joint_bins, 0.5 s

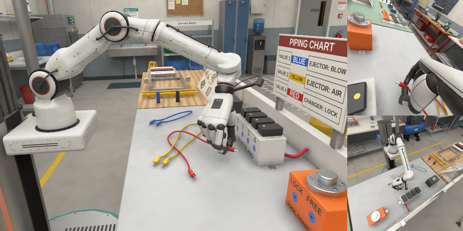R joints 12 50 66 -58 91 107, 701 -263 48, 18 -2 -98, -67 -74 -11, 0, tips 24 52 154, 26 80 156, 9 64 89, -14 61 79, -31 60 72. Torso joints 533. Base. Camera 462 -1025 460, 7 94 -34, 100 -9 -3

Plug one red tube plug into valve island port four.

135 80 192 141 56 104 0 128 128 128 128 128 128 128 128 128 128 128 128 128 128 128 128 128 128 128
